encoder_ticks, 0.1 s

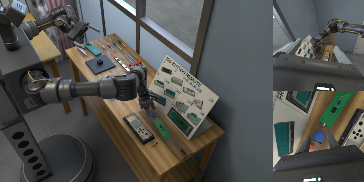R joints 98 39 -121 91 -70 -14 15, 590 -412 43, 21 -29 -93, -80 -59 0, 53. L joints 86 17 -54 136 -51 -37 -83, 403 -104 444, 33 -94 -7, -87 -28 -40, 110. Torso joints 696. Base. Camera 10 -1120 1133, 39 59 -71, 83 -56 0
3167,2492,672,3078,1254,1887,2220,53,3025,2241,1431,3598,1470,1629,1102,110,696,0,0,2048

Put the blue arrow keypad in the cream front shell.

3152,2488,671,3067,1264,1880,2222,53,3025,2241,1431,3598,1470,1629,1102,110,696,0,0,2048
